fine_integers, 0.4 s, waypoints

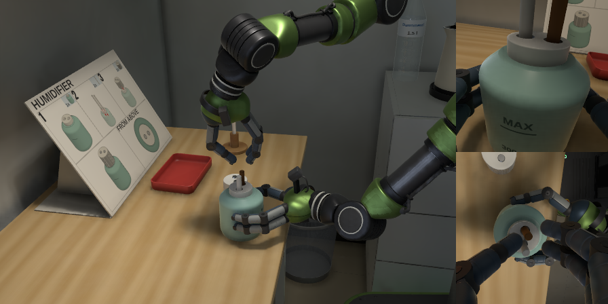R 509 109 167, -21 -18 -96, -98 0 21, 18, tips 0 -18 145, 12 17 147, -12 17 147. L 508 123 55, 99 -4 -11, -4 -100 0, 82, tips 0 51 145, 12 -48 146, -12 -49 146. Base. Camera 475 941 589, 6 -89 -44, -100 -5 -4
50929,10852,16677,20416,-20082,-401,1767,0,-1811,14510,1151,1677,14653,-1152,1655,14650,50811,12346,5459,23162,-413,20842,8208,0,5067,14489,1151,-4848,14635,-1151,-4856,14639,0,0,0

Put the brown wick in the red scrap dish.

51009,10809,13336,20415,-20084,-398,1791,0,-1839,14518,1152,1671,14597,-1152,1706,14606,50804,12344,5469,23169,-421,20842,6733,0,2418,14212,1152,-2652,14445,-1152,-2657,14440,10,-14,-2
